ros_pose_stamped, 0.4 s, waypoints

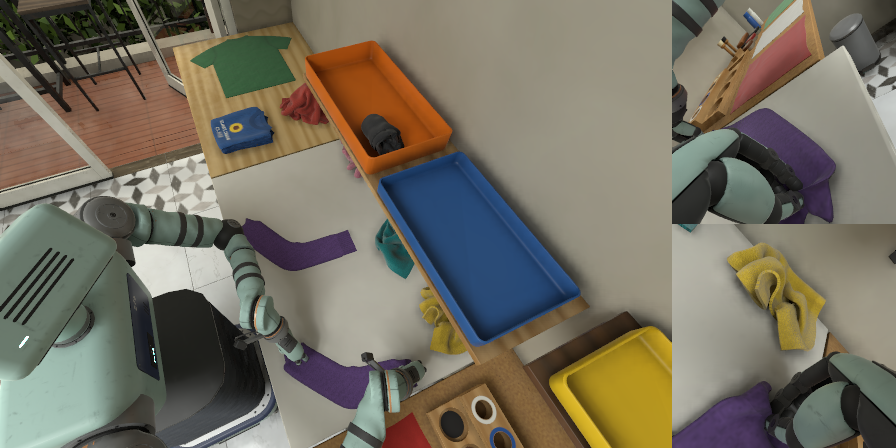R 613 -283 794, 2 0 -100, 100 -4 2, 0, tips 14 37 102, 18 48 105, 4 46 104. L 360 -126 796, 1 -3 -100, -50 87 -3, 0, tips 13 -36 103, 19 -47 105, 4 -46 104. Base. Camera 403 -276 1696, 21 46 -86, 91 -40 1
right_pose: {position: {x: 0.6131, y: -0.2831, z: 0.7944}, orientation: {x: 0.722, y: 0.691, z: 0.007, w: 0.009}}
right_gripper: {position: 0.0000}
right_thumb: {thumb_x: 0.0137, thumb_y: 0.0366, thumb_z: 0.1023}
right_index: {index_x: 0.0179, index_y: 0.0480, index_z: 0.1049}
right_middle: {middle_x: 0.0041, middle_y: 0.0462, middle_z: 0.1042}
left_pose: {position: {x: 0.3604, y: -0.1257, z: 0.7956}, orientation: {x: -0.259, y: 0.966, z: -0.014, w: 0.002}}
left_gripper: {position: 0.0000}
left_thumb: {thumb_x: 0.0134, thumb_y: -0.0359, thumb_z: 0.1029}
left_index: {index_x: 0.0189, index_y: -0.0467, index_z: 0.1048}
left_middle: {middle_x: 0.0037, middle_y: -0.0459, middle_z: 0.1038}
base: {forward: 0.0000, left: 0.0000, turn_left: 0.000}

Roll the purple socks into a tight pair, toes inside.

right_pose: {position: {x: 0.6123, y: -0.2830, z: 0.8120}, orientation: {x: 0.723, y: 0.691, z: 0.009, w: 0.004}}
right_thumb: {thumb_x: 0.0147, thumb_y: 0.0488, thumb_z: 0.0972}
right_index: {index_x: 0.0169, index_y: 0.0360, index_z: 0.0999}
right_middle: {middle_x: 0.0042, middle_y: 0.0427, middle_z: 0.1027}
left_pose: {position: {x: 0.3614, y: -0.1271, z: 0.8135}, orientation: {x: -0.259, y: 0.966, z: -0.014, w: 0.002}}
left_thumb: {thumb_x: 0.0151, thumb_y: -0.0497, thumb_z: 0.0969}
left_index: {index_x: 0.0165, index_y: -0.0363, index_z: 0.1006}
left_middle: {middle_x: 0.0039, middle_y: -0.0424, middle_z: 0.1019}
base: {forward: 0.0001, left: 0.0000, turn_left: 0.000}
